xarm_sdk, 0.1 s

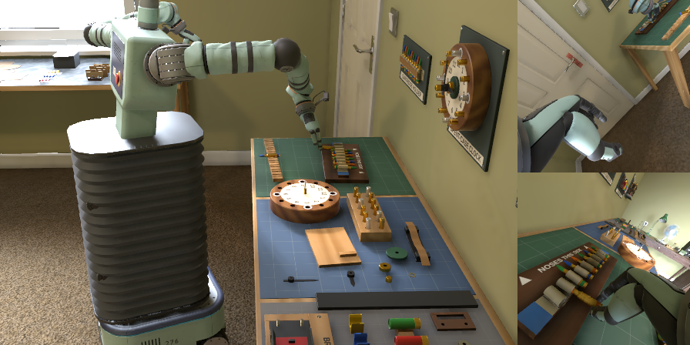R 532 -245 39, 28 -12 -95, -40 -92 0, 3, tips 13 27 105, 13 47 106, 5 37 58. L 301 420 202, 0 1 -100, -94 34 0, 26, tips 13 -12 104, 13 -66 105, 5 -36 62. Base. Camera -285 -1783 753, 33 84 -42, 93 -37 -1
right.set_servo_cartesian([532.0, -244.9, 38.9, -179.9, -18.0, -23.3])
right.set_gripper_position(28)
right.move_thumb(12.8, 26.8, 104.7)
right.move_index(13.3, 47.5, 106.1)
right.move_middle(5.5, 36.7, 57.6)
left.set_servo_cartesian([300.8, 420.5, 202.4, 180.0, 0.3, -109.8])
left.set_gripper_position(279)
left.move_thumb(12.6, -12.2, 104.4)
left.move_index(13.0, -66.1, 105.3)
left.move_middle(5.3, -36.4, 62.0)
base.move(0.0, 0.0, 0.0)

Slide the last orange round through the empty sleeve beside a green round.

right.set_servo_cartesian([540.8, -248.1, 37.7, -180.2, -19.0, -23.2])
right.set_gripper_position(3)
right.move_thumb(13.7, 31.9, 103.5)
right.move_index(14.3, 42.6, 104.8)
right.move_middle(5.5, 36.7, 58.2)
left.set_servo_cartesian([300.7, 420.4, 202.4, 180.0, 0.4, -109.8])
left.set_gripper_position(282)
left.move_thumb(13.2, -12.0, 104.4)
left.move_index(13.0, -66.2, 105.3)
left.move_middle(5.3, -36.5, 61.7)
base.move(-0.1, 0.1, 0.0)
